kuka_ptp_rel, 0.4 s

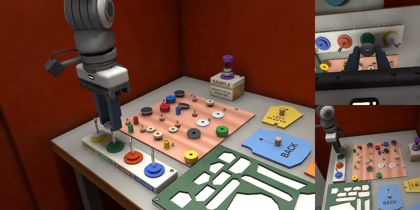R joints 0 29 125 0 25 31, 481 -2 80, 0 0 -100, 53 85 0, 31. Torso joints 526. Base. Camera 7 -243 368, 86 25 -45, 23 -97 -9

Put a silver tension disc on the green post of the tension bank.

PTP_REL {A1 0.01, A2 1.32, A3 0.02, A4 0.03, A5 -1.33, A6 -0.03}
GRIP(22.8)
